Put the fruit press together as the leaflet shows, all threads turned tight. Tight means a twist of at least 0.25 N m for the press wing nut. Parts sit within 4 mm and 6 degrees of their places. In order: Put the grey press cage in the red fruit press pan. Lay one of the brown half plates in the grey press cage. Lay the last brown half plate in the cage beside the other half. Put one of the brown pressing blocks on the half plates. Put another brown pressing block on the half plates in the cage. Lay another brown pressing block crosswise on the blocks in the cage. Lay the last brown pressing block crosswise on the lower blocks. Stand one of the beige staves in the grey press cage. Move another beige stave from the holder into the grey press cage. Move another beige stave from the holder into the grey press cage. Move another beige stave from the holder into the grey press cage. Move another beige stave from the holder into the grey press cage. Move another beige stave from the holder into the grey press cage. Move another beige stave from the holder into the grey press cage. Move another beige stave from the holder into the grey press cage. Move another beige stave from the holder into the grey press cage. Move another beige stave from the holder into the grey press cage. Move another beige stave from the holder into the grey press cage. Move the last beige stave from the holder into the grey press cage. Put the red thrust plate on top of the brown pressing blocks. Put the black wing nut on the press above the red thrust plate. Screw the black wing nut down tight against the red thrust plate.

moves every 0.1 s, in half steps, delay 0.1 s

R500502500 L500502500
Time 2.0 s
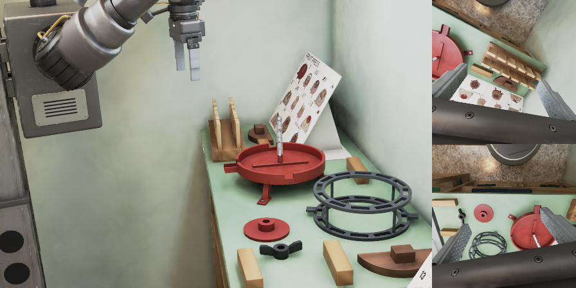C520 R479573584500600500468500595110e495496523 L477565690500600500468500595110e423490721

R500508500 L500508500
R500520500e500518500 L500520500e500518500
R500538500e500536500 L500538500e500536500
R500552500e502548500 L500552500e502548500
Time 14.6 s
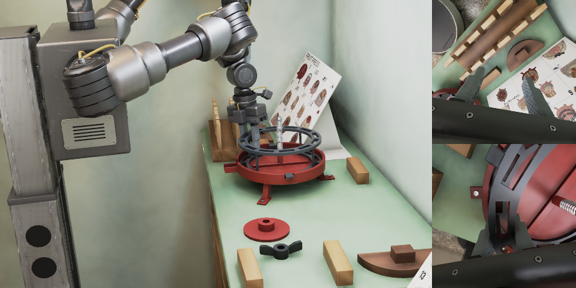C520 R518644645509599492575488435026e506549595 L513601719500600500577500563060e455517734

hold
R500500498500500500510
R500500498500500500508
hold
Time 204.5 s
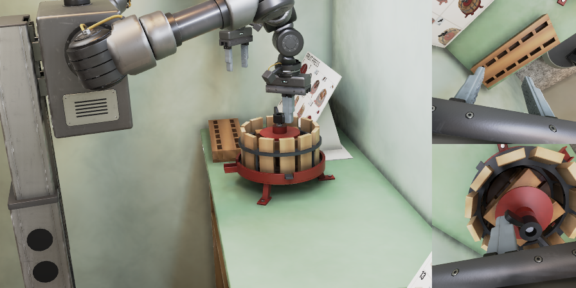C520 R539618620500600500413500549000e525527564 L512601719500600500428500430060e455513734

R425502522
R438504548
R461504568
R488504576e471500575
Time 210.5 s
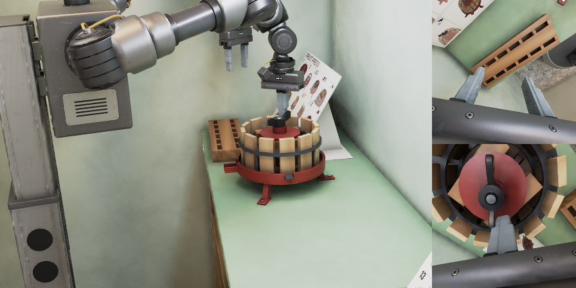C520 R540618640499600500413499549000e516530585 L512601719500600500428500430060e455513734

R488432474
R482448445500500500540
R477466408500500500540
R473480379500500500540e535464373
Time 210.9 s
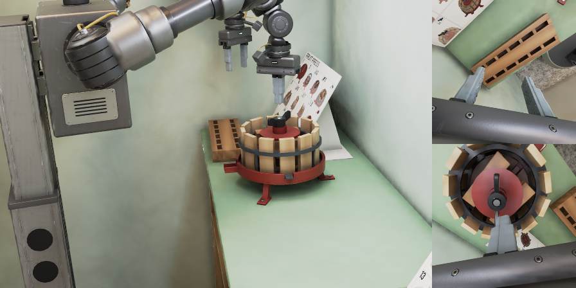C520 R536606630500600500413500549002e519520573 L512601720500600499428500430060e455513734

R468486366500500500540e522452364
R463486363499500502540e512456366
R460486364499500502529e505468367
R462486369
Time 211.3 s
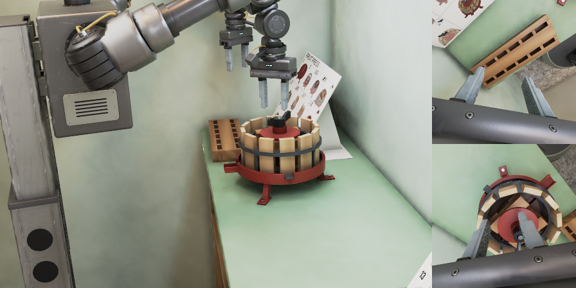C520 R529603603501600501413500549059e523512545 L512601719500600500428500430060e455513734

R471490392
R480494420
R488500459
R495502487
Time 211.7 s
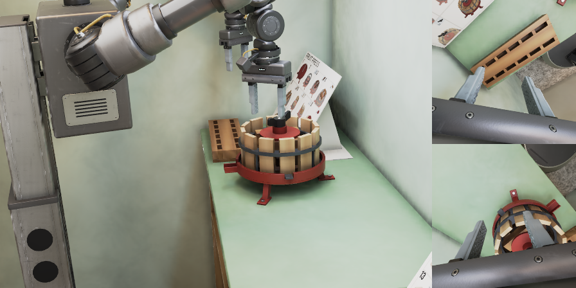C520 R525601586500600501413500549059e522511529 L512601719500600500428500430060e455513734

hold
hold
hold
hold
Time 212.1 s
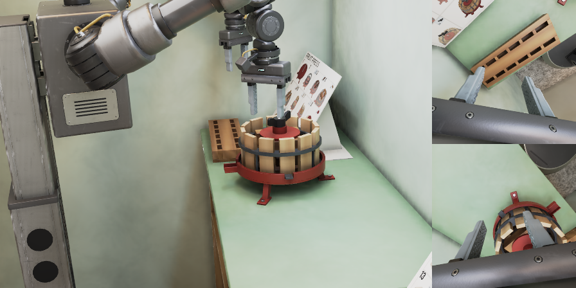C520 R525601586500600500413500549059e522511529 L512601719500600500428500430060e455513734

hold
hold
R500502500
hold
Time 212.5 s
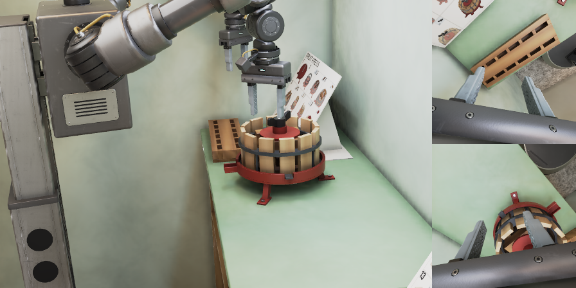C520 R525601586500600500413500549059e522511529 L512601719500600500428500430060e455513734

hold
hold
hold
hold
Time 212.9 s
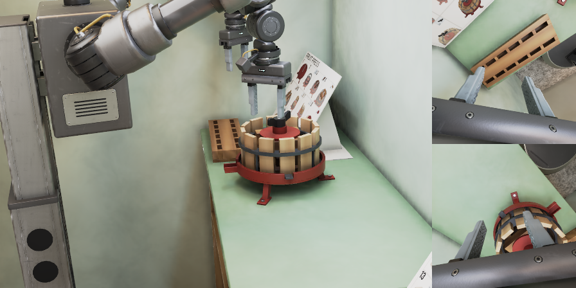C520 R525601586500600500413500549059e522511528 L512601719500600500428500430060e455513734

hold
hold
hold
hold
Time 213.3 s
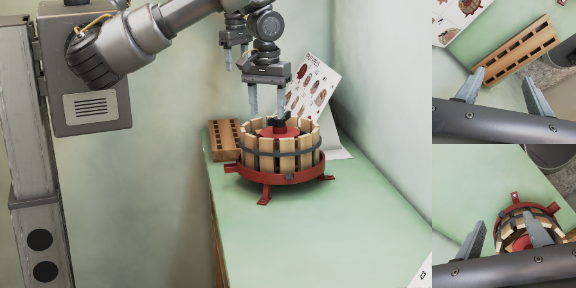C520 R525601586500600500413500549059e522511528 L512601719500600500428500430060e455513734

hold
hold
hold
hold
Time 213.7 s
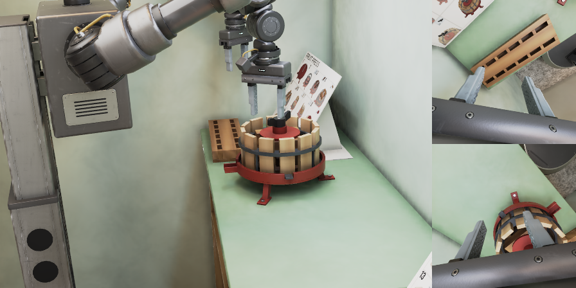C520 R525601586500600500413500549059e522511528 L512601719500600500428500430060e455513734

done
